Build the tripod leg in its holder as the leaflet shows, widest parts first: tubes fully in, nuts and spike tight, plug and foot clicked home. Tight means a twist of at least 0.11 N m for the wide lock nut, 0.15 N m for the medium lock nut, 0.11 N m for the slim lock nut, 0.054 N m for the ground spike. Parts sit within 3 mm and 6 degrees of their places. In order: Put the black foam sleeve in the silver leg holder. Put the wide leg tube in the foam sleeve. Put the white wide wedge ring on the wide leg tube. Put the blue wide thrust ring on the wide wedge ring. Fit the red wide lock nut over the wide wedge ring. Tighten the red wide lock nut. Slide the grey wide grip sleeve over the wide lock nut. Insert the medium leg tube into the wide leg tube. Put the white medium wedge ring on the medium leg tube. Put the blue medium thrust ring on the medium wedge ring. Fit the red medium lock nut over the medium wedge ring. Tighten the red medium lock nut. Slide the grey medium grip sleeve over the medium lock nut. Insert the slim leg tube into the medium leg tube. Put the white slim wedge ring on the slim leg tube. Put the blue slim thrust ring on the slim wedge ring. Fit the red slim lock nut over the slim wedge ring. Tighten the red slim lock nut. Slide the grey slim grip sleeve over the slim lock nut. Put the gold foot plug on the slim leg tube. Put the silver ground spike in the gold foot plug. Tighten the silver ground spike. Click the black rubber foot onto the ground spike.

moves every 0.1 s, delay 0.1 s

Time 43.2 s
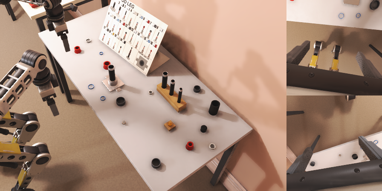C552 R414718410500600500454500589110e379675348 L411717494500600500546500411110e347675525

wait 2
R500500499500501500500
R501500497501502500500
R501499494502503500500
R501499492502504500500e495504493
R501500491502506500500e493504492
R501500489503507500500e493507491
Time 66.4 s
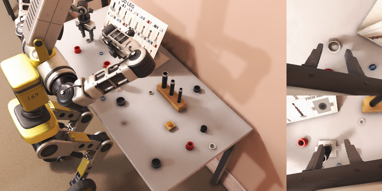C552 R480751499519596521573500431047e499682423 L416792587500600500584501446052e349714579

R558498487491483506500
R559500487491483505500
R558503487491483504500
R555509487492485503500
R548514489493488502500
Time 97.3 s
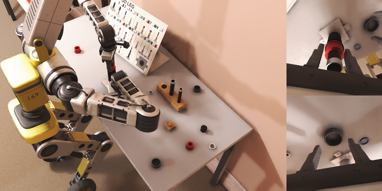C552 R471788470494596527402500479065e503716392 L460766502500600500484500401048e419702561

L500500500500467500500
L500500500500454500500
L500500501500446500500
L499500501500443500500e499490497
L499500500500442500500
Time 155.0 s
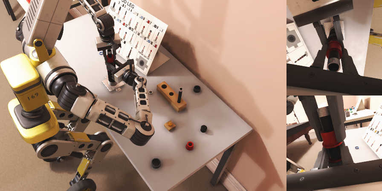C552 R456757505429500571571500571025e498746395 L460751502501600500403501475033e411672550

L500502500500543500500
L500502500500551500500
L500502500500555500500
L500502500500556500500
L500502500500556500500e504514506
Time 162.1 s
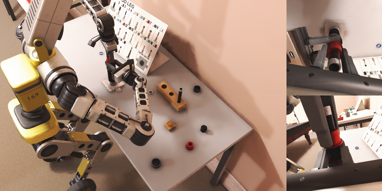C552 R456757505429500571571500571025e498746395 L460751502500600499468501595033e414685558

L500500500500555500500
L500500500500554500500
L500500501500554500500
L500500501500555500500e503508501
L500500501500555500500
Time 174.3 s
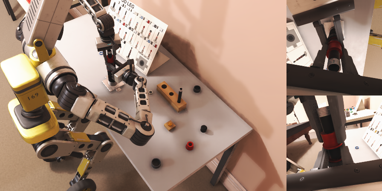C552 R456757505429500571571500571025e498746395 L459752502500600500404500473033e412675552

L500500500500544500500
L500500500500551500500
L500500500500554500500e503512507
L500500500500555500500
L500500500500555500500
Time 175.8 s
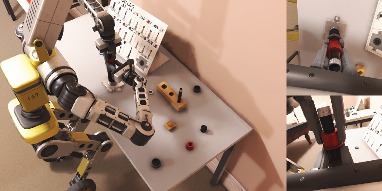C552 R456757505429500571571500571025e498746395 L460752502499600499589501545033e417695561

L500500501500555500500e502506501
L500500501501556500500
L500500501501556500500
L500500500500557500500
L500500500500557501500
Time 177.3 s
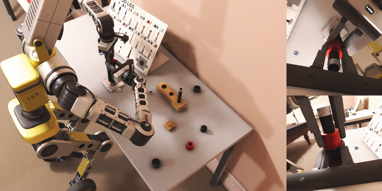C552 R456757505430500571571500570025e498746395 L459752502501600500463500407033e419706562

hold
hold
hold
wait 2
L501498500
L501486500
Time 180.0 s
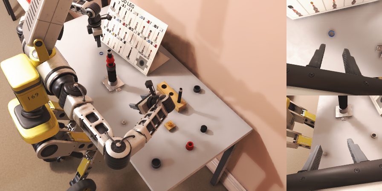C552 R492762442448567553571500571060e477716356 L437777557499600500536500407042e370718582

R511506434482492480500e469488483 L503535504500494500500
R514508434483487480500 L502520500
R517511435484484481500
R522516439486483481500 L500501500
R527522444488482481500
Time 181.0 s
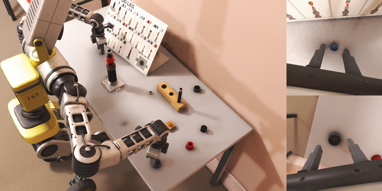C552 R513783385498600501534500594060e457706346 L438793560500600500545501411042e372723582

R501509501
R500502501
hold
hold
R500507500
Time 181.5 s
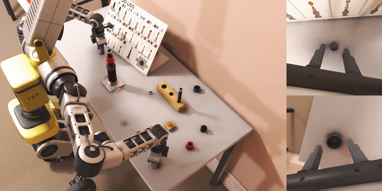C552 R514789385500600500530500595060e458707347 L438793560500600500545501411042e372723582

R500515500
R500519500
R500517500
R500510500
R500505500500500500479
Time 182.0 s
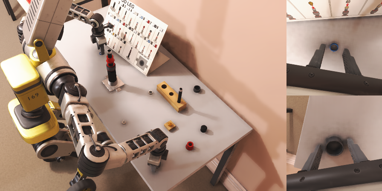C552 R514796385500600500531500595060e461708348 L438793560499600500545501411042e372723582

hold
hold
R500499500500500500497
R500499500500500500490
hold
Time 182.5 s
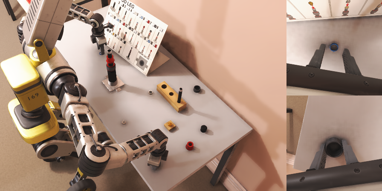C552 R514797385500600500531500595030e461708348 L438793560499600500545501411042e372723582

R500500500500500500509
hold
hold
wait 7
R499476503
R497450509
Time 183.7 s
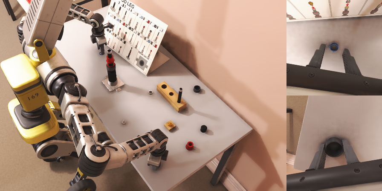C552 R514797385500600500531500595039e461708348 L438793560499600500545501411042e372723582

R489429524e485497495 L500500500
R481420542e496502498
R473423558500500501500e518510505
R468434569e543518516
R468448569
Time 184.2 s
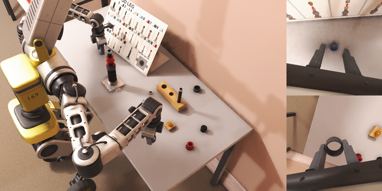C552 R506761402501600500531500595038e459708347 L438793560500600500545501411042e372723582

R469460565
R470466564e570513559 Le500501500
R469469567e564496570 Le500500500
R468471570e550471574
R465472576e535451578
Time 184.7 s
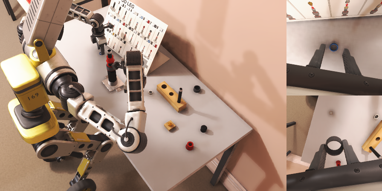C552 R489738438500600500530500595039e493715373 L439793560499600501545501411042e372723582

R461474583e516432580
R459478588e496425583
R459483589e484441588
R462497582501500500500e481468584
R468515569
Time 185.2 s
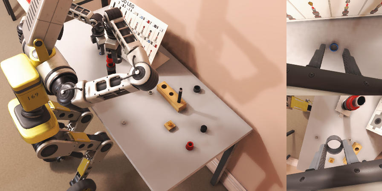C552 R469726482500600499530501595038e499683418 L439793560499600501545501411042e372723582

R478526546
R490528521
R498527505
R500527501e507516503
R500526501
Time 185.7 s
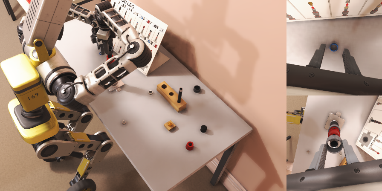C552 R459736502500600499530501595038e495684440 L439793560499600500545501411042e372723582

R500523500
R500517500
R500510500
hold
hold
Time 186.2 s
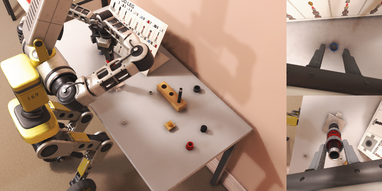C552 R459747502500600500530500595040e497689441 L439793560500600500545501411042e372723582

hold
hold
R501500500502500504500
R501501500503500508500
R501504500
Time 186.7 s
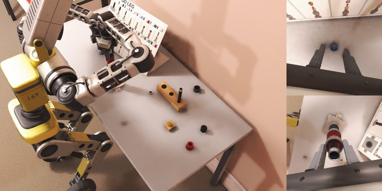C552 R460748502496600502530500595040e498690440 L439793560500600500545501411042e372723582

R500505501500500502511
R500504500
hold
hold
hold
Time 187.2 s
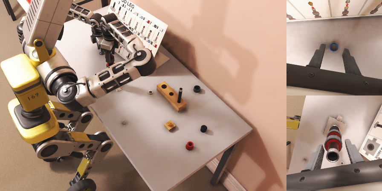C552 R460749502492600502530500595051e500693438 L439793560499600500545501411042e372723582

hold
R500488500
R500476500
R500468500
R501466500
R508470497
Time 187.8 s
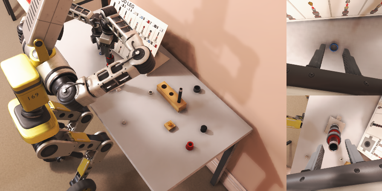C552 R460739502492600502530500595051e499689438 L439793560499600500545501411042e372723582

R517477492
R533485484500500499500
R547491478500500499487e509503467
R555497475500500499500e509507464
R556501475499500498500e507510467
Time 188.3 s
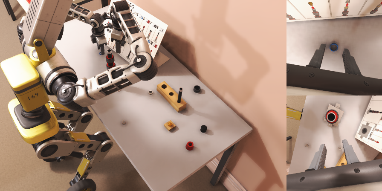C552 R476729495493600502530500595038e500687428 L439793560500600500545501411042e372723582

R556504475e506512470
R556506475499500498500e505513472
R556509474e503512475
R555512475499500498500
R554514475
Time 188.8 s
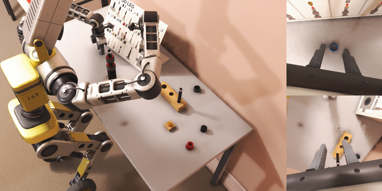C552 R507732481496600501530500595038e503694411 L439793560499600500545501411042e372723582

R554516476499500498500
R553520476499500498500
R551524477500500498500
R546532480500500498500
R538538484
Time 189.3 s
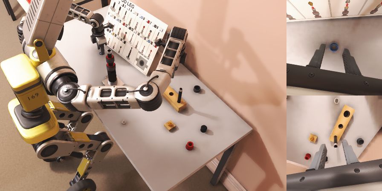C552 R535743468498600501530500595038e505701404 L439793560500600500545501411042e372723582

R523538490499500498500
R510532496e501508498
R503520500
R501508501
hold
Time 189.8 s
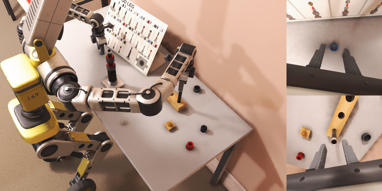C552 R544759464500600500530500595038e506707403 L439793560500600500545501411042e372723582

hold
hold
R499509500
R499520500
R500525500
R500522500
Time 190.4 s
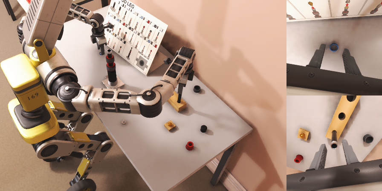C552 R544765464500600500530500595038e506709403 L439793560499600500545501411042e372723582

R500514500
R500506500500500500463
hold
hold
hold
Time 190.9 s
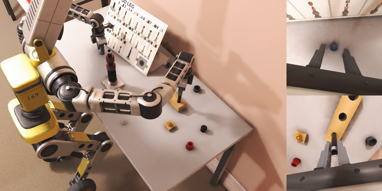C552 R544770464500600500530500595015e506711403 L439793560500600500545501411042e372723582

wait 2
R500498500
R500488500
R500478500
R500470500
R499465500
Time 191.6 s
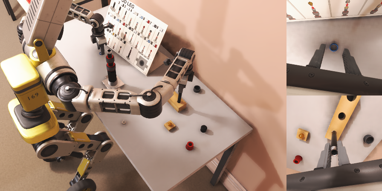C552 R544763464500600500530500595015e506710403 L439793560499600500545501411042e372723582

R495456502
R491448505
R482446508
R474449512
R466454516500500500500e495477508
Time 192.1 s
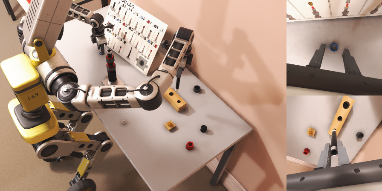C552 R540740466500600500530500595015e505701405 L439793560499600500545501411042e372723582

R461458518e491470506
R456463519e490469508
R454467521e488469510
R452472522e489473513
R451474523e486472515
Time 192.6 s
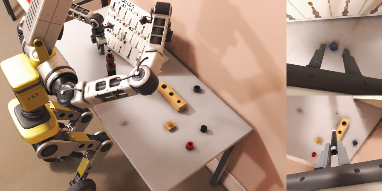C552 R516716477501600500530500595015e500685409 L439793560499600500545501411042e372723582

R450477523e485473517
R449479524e486477520
R448481524e486481522
R447484524e485482524
R446487525e483483526
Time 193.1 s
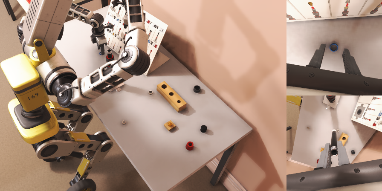C552 R487705489500600500530500595015e492672419 L439793560499600500545501411042e372723582

R446490525e482484527
R450498523e482488526
R456505520
R471513513
R487517506
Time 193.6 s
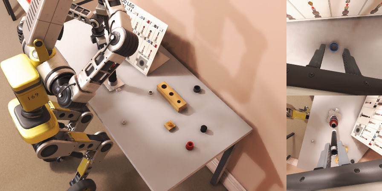C552 R461703502500600500530500595015e483664434 L439793560499600500545501411042e372723582

R497513502
R500506501
hold
hold
hold
R501502499
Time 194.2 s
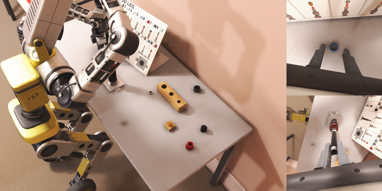C552 R459708503500600500530500595015e483665436 L439793560500600500545501411042e372723582

R502505498
R502508499
R501508500
R500505500
hold
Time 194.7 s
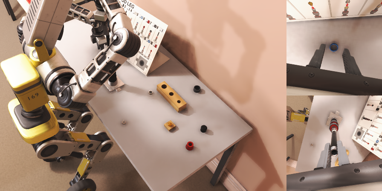C552 R460711502500600500530500595015e484666435 L439793560499600500545501411042e372723582

hold
R500512500
R500525500
R501532500e507507500
R500532500
